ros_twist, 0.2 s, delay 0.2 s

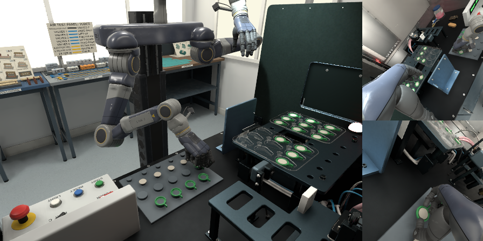R 453 -122 815, 0 0 -100, 94 35 0, 16, tips 17 24 107, 17 68 108, 7 43 72, -9 40 64, -21 39 58. L 311 211 1175, 0 0 -100, -89 47 0, 96, tips 15 12 123, 21 -106 124, 4 -106 125, -13 -107 122, -28 -104 102. Base. Camera 937 -563 1323, -72 54 -44, 60 80 0

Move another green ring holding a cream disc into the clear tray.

right_twist: {linear: {x: 0.041, y: 0.005, z: 0.168}, angular: {x: 0.00, y: 0.01, z: 0.05}}
right_gripper: {position: 0.001}
right_thumb: {thumb_x: 0.000, thumb_y: 0.000, thumb_z: 0.000}
right_index: {index_x: 0.000, index_y: 0.000, index_z: 0.000}
right_middle: {middle_x: 0.000, middle_y: 0.000, middle_z: -0.005}
right_ring: {ring_x: 0.000, ring_y: 0.000, ring_z: 0.000}
right_little: {little_x: -0.002, little_y: 0.000, little_z: -0.008}
left_twist: {linear: {x: 0.000, y: 0.000, z: 0.000}, angular: {x: 0.00, y: 0.00, z: 0.00}}
left_gripper: {position: 0.096}
left_thumb: {thumb_x: 0.000, thumb_y: 0.000, thumb_z: 0.000}
left_index: {index_x: 0.000, index_y: 0.000, index_z: 0.000}
left_middle: {middle_x: 0.000, middle_y: 0.000, middle_z: 0.000}
left_ring: {ring_x: 0.000, ring_y: 0.000, ring_z: 0.000}
left_little: {little_x: 0.000, little_y: 0.000, little_z: 0.000}
cmd_vel: {linear: {x: 0.000, y: 0.000}, angular: {z: 0.00}}
